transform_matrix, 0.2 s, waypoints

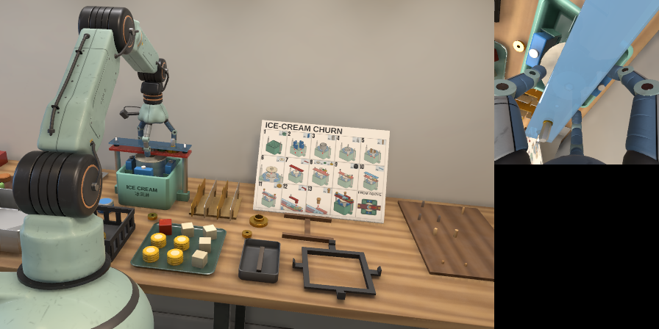R 568 -72 176, 0 1 -100, 98 -20 -1, 96, tips 0 -56 147, 48 28 147, -49 28 147. Base. Camera -745 -293 679, 92 -6 -39, -4 -100 5
matrix: 0.195 0.981 -0.003 0.568 0.981 -0.195 0.013 -0.072 0.012 -0.005 -1.000 0.176; gripper: 0.096; thumb: 0.000 -0.056 0.147; index: 0.048 0.028 0.147; middle: -0.049 0.028 0.147
base: 0.000 0.000 0.000

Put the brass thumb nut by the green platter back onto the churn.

matrix: 0.187 0.982 -0.002 0.568 0.982 -0.187 0.013 -0.072 0.012 -0.005 -1.000 0.195; gripper: 0.097; index: 0.049 0.028 0.147; middle: -0.049 0.029 0.146
